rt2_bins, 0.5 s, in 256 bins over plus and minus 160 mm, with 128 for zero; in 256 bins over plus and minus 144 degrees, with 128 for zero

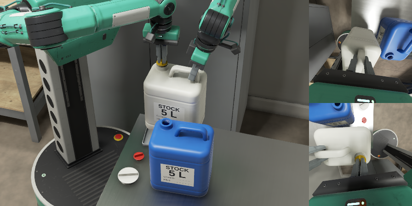R 436 123 321, 0 0 -100, -72 -69 0, 4. L 547 165 308, -23 -16 -96, 59 -81 0, 22. Camera 1541 -654 1339, -62 41 -67, 58 82 -3

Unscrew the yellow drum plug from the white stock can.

0 128 128 128 128 128 185 255 128 128 128 128 128 128 255
